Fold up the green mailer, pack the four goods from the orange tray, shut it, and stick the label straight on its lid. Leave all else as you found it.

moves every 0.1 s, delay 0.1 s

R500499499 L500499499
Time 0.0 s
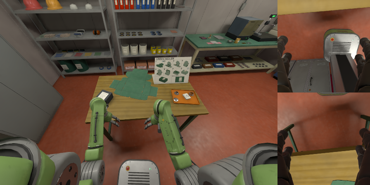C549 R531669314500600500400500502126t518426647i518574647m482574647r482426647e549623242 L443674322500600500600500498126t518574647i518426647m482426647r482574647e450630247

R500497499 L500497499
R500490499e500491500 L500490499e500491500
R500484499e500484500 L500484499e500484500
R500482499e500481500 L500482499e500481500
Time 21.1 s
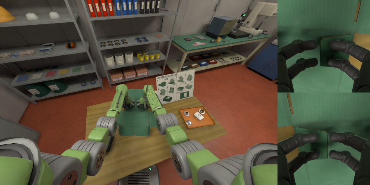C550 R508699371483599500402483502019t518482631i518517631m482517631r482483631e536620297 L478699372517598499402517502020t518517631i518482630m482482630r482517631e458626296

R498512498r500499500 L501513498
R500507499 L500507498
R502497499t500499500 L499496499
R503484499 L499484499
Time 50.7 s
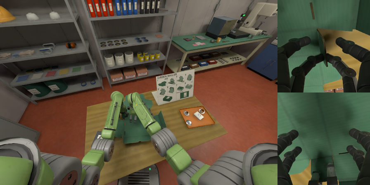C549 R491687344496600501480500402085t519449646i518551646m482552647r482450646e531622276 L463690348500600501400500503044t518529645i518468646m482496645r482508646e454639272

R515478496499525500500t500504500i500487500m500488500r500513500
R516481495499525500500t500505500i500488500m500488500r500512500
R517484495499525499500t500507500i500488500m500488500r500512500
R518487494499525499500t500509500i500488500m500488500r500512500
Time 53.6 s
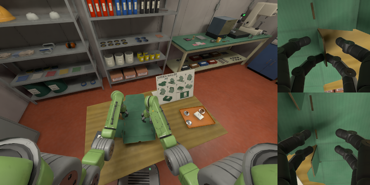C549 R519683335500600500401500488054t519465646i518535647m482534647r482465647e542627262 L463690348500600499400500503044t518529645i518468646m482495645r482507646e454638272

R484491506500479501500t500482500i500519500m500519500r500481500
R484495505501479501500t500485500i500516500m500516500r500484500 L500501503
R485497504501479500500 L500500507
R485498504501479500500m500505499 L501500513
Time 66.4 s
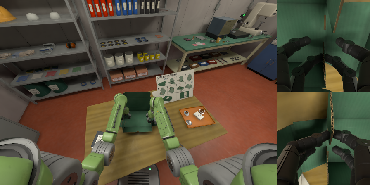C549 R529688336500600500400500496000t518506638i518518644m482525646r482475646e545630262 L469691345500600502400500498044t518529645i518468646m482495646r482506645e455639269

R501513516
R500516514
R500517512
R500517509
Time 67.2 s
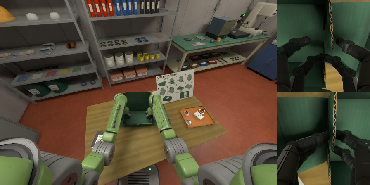C549 R529696346500600500400500496000t518506637i518519644m482525646r482475646e544631271 L469692345500600502400500498044t518529645i518468646m482495646r482506645e455639268

hold
hold
Lt500483501i500509502
Lt500475495i500519495
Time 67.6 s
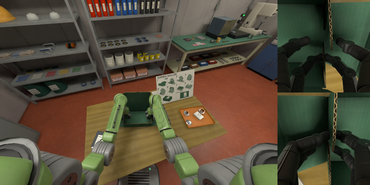C549 R529697346500600500400500496000t518506637i518519644m482525646r482475646e544631271 L469691345500600502400500498044t518528645i518469646m482495646r482506645e455639269

Lt500471490i500519495
Lt500471485i500519494
Lt500478488i500518492
Lt500478486i500517491
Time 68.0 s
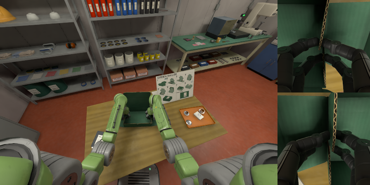C549 R529697346500600500400500496000t518506637i518519644m482525646r482475646e544631271 L469692345500600502400500498000t518499638i518484643m482495646r482506645e455639268

Lt500478485i500518491
Lt500478484i500519491
hold
hold
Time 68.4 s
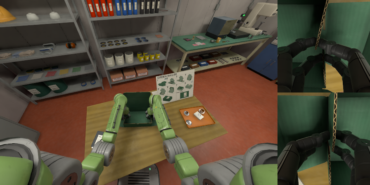C549 R529697346500600500400500496000t518506637i518519644m482525646r482475646e544631271 L469692344500600502400500499000t518494638i518481643m482495646r482506645e455639268

Rt500512491i500480493
R500503497t500504497i500493498
R500502497t500499500i500500501
R501499497t500499500i500501500m500502500r500498500
R501490498t500498500i500501500m500503500r500497500
R502479499t500498500i500502499m500504500r500496500
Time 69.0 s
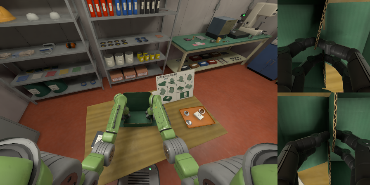C549 R529696346500600500400500496001t518504638i518521645m482525646r482474647e544631270 L469691344500600502400500499000t518494638i518481643m482495646r482506645e455639268

R503464500t500491502i500505500m500506500r500494500
R505455500t501474506i500513501m500511500r500489500
R509451498500500501500t501470507i500514502m500512500r500489500
R515454495499500503500t500476505i500510501m500507500r500493500
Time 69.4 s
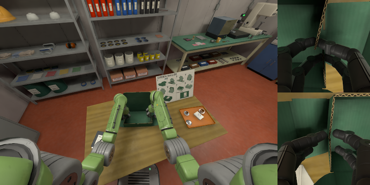C549 R531681346500600501400500495026t518487642i518529646m482534646r482466647e545626270 L469692344500600502400500499000t518494638i518481643m482495646r482506645e455639268

R526465488499501505500t500487503i500503501m500502500r500498500
R537477483498501508500t500494501i500499500m500498500r500502500
R546489482498501510500t500497501i500498500m500496500r500504500e517491485 Le500501502
R550498485499500512500t500498500m500495500r500505500
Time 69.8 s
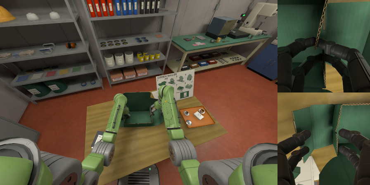C549 R543668341491600500400491496050t518469646i518535647m482538646r482463647e550622265 L469692344500600502400500499000t518494638i518481643m482495646r482506645e455639268

R550507491499500512500
R548511496499500512500
R540511500499500509500
R529509500499500507500
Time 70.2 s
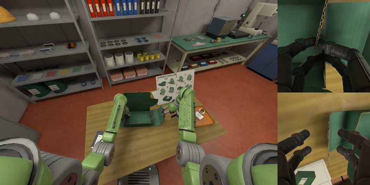C549 R562671337473596499404473497051t518467646i518534646m482534646r482467647e557621266 L469692344500600502400500499000t518494638i518481643m482495646r482506645e455640268

R515504500500500503500
hold
hold
hold
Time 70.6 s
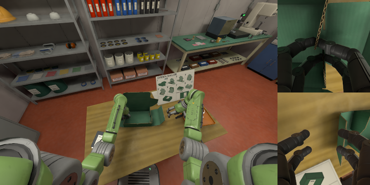C549 R568672337469595499405469497051t518467646i518534646m482533646r482467647e559621267 L468692344500600502400500499000t518494638i518481643m482495646r482506645e455640268

hold
hold
R502511500500500502500
R503523501500500503500
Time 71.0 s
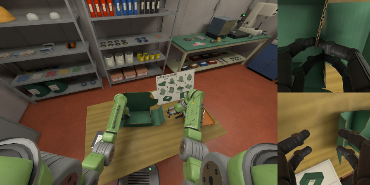C549 R568672338469595499405469497051t518467646i518534646m482533646r482467647e560622267 L469692344500600502400500499000t518494638i518481643m482495646r482506645e455640268

R500533501500500505500
R494534500500500505500
R482522499
R472505499
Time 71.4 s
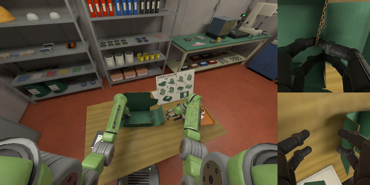C549 R567685338463593498407463497051t518467646i518534646m482533646r482467647e560627268 L468692344500600502400500499000t518494638i518481643m482495646r482506645e455640268

R467495498
R467493498
R468494498
R469495498
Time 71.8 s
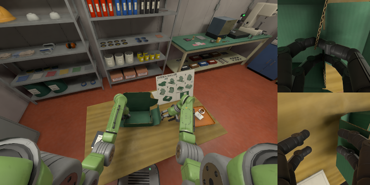C549 R554684337463593498407463497050t518467646i518533646m482533646r482467647e555629264 L469692344500600502400500499000t518494638i518481643m482495646r482506645e455640268

R469497499
R468499499500500501500
R468500499e493501495
R468501498i500501501e493501495
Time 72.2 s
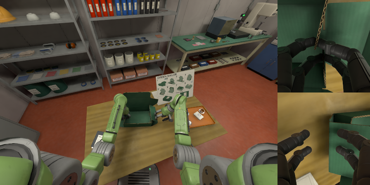C549 R541683337463593499407463497049t518467646i518532646m482532646r482467647e552630262 L469692345500600502400500499000t518494638i518481643m482495646r482506645e455640268

R469501498e493502496
R470502498m500502501e494503497
R474501499i500502501
R478501499
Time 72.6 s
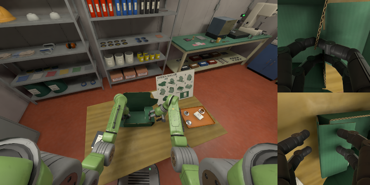C549 R528683337463593498407463497049t518467646i518532647m482533647r482467647e550630261 L469692345500600502400500499000t518493638i518481643m482495646r482506645e455640268

R484500499m500499500
R488500499m500499500
R492501499t500504500i500496499m500495499r500506499
Rt500510499i500488498m500488498r500514498 L500507497497500500500
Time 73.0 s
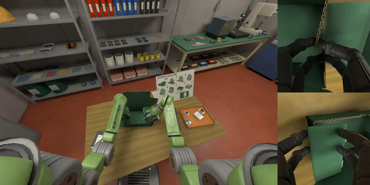C549 R523683337463593499407463497054t518464646i518533647m482533647r482464647e548631261 L468692345500600502400500499000t518494638i518481643m482495646r482506645e455640268

Rt500516497i500480495m500481495r500522495
Rt500518496i500481495m500481495r500525494
Rt500511498i500494499m500494499r500516497
Ri500501501m500501501r500510498
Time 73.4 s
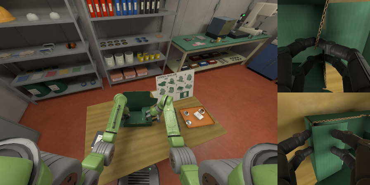C549 R523683336463593499407463497029t518472645i518517643m482517643r482473645e548631261 L468692344500600502400500499000t518494638i518481643m482495645r482507645e455640268

Rt500504500i500505503m500505503r500507500
Rt500503500i500506502m500506502r500505500
R496501500500500497500t500505499i500503501m500503501r500508499
R495504500500500491500
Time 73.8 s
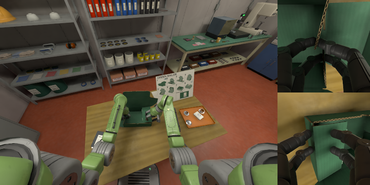C549 R522683336463593499407463497035t518471646i518522645m482521645r482471646e548631261 L468692344500600502400500499000t518494638i518481643m482495645r482507645e455640268

R495506500501500487500i500496499m500497499
R496509500501500488500
R497511500500499491500
R499513500500499495500
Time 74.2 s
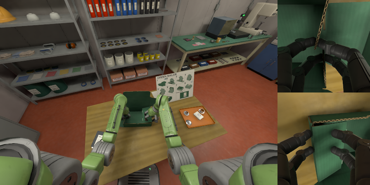C549 R522685337479598500402479497032t519473645i518521645m482521645r482473646e546630262 L468692345500600502400500499000t518494638i518481643m482495645r482507645e455640269

R500513499500500497500
R501512499
R501511499 L500507497
R502510499t500504500i500496500m500497500r500507499
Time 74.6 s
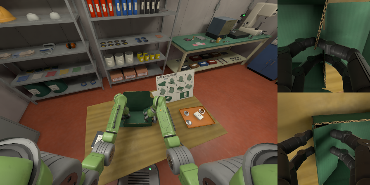C549 R523689337483599500401483497028t518475645i518519644m482519644r482475645e546631261 L468692345500600502400500499000t518494638i518481643m482495645r482506645e455640269

R502510499i500495499m500495499r500507499
R503510499t500505499i500494498m500494498r500508498
R503509499t500505499r500508498
R503509499i500496499
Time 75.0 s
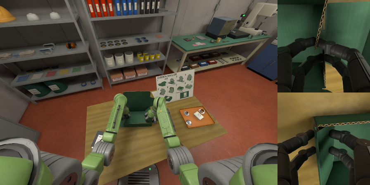C549 R524691337483599500402483497021t518478645i518515643m482515643r482479644e547632261 L468692345500600502400500499000t518494638i518481643m482495645r482506645e455640269

R503509499
R504510499
R504511499m500497500
R505512498
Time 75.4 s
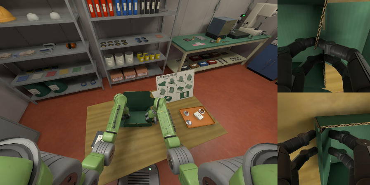C549 R525693337483598500402483497019t518481644i518515643m482516642r482481644e547633261 L469692345500600502400500499000t518494638i518481643m482495645r482506645e455640269

R505511498r500503500
R505511498i500495499
R504511498m500495499
R504510498
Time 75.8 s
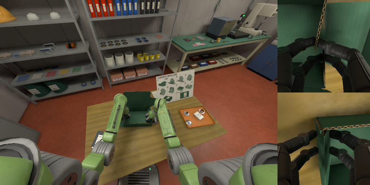C549 R526695337482598500402482497020t518481644i518517643m482517643r482482644e547633261 L469692345500600502400500499000t518493638i518480643m482495645r482506645e456640269

R504509498i500496500m500496500r500504499
hold
hold
Ri500495499
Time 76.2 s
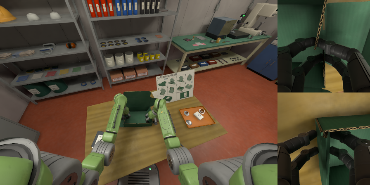C549 R526696337482598500402482497020t518481644i518518644m482518644r482483644e547633261 L469692345500600502400500499000t518493638i518480643m482495645r482506645e456640269

Rm500495499
Lt500489492i500513496m500528483r500472483
Lt500499499i500501500m500503499r500497499
Lt500501500i500499500m500499500r500501500
Lt500501500i500499500m500498500r500501500
Lt500502500i500499500m500498500r500501500
